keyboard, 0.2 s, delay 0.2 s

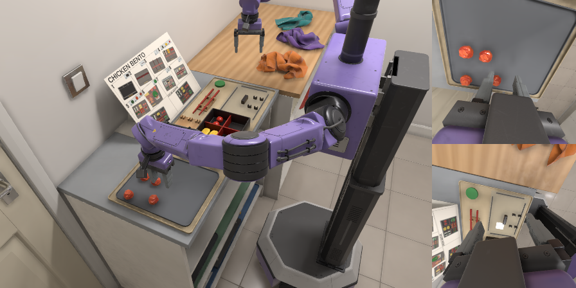R 113 634 1246, -1 100 0, 100 1 -6, 94. L -209 770 644, 1 100 1, 90 0 -43, 44. Base. Camera 850, -3 69 72, 100 4 0

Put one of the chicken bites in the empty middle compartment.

L> a2 f1 s1
